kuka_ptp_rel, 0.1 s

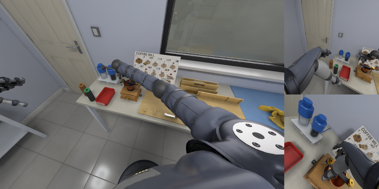R joints 66 7 -56 48 21 -74 59, 752 -131 160, 1 0 -100, 91 -41 1, 70, tips 15 -12 123, 15 104 124, 6 43 74, -10 40 66, -22 39 59. L joints 21 55 9 115 79 -62 39, 541 296 401, 28 -70 -65, -95 -12 -28, 96, tips 15 12 123, 21 -106 124, 4 -106 125, -13 -107 122, -28 -104 102. Torso joints 783. Base. Head -24 49. Camera 122 -31 672, 60 -27 -75, -41 -91 0

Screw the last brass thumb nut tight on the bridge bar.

R: PTP_REL {A1 -0.66, A2 1.41, A3 0.27, A4 2.07, A5 1.59, A6 1.26, A7 -3.58}
R: GRIP(50.1)
R: SET_thumb({thumb_x 0.1, thumb_y 1.7, thumb_z 0.2})
